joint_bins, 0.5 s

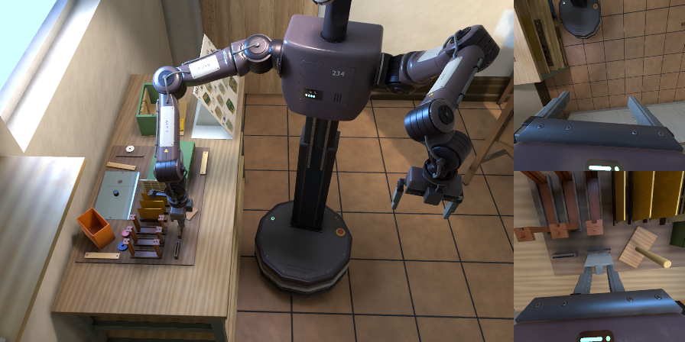R joints 64 65 -94 82 -61 -9 4, 447 -423 951, 1 -3 -100, -98 -20 0, 27. L joints 146 23 -146 74 -84 54 118, 544 285 1406, 0 0 -100, 0 100 0, 110. Torso joints 938. Base. Camera 1205 45 2266, -61 -15 -77, -24 97 -1

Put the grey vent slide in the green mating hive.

128 127 128 127 128 128 128 24 128 128 128 128 128 128 128 255 128 128 128 128
